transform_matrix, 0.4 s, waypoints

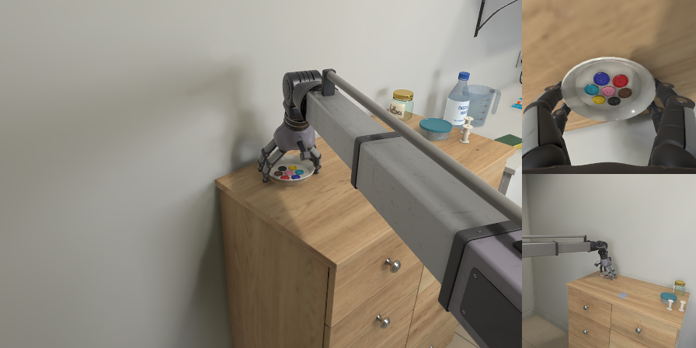R 648 -758 886, 20 -24 -95, 78 62 0, 115, tips 18 -66 147, 18 65 147, -18 67 147, -18 -68 147. Camera 333 133 1424, 35 -79 -51, -92 -39 -2
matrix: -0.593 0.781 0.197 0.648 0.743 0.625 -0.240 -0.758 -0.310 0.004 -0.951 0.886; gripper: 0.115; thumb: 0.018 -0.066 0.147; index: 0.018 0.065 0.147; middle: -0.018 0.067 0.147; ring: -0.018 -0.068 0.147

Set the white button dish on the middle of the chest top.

matrix: -0.591 0.781 0.201 0.648 0.744 0.625 -0.237 -0.760 -0.311 0.009 -0.950 0.910; gripper: 0.100; thumb: 0.018 -0.057 0.149; index: 0.018 0.052 0.150; middle: -0.018 0.052 0.150; ring: -0.018 -0.052 0.151
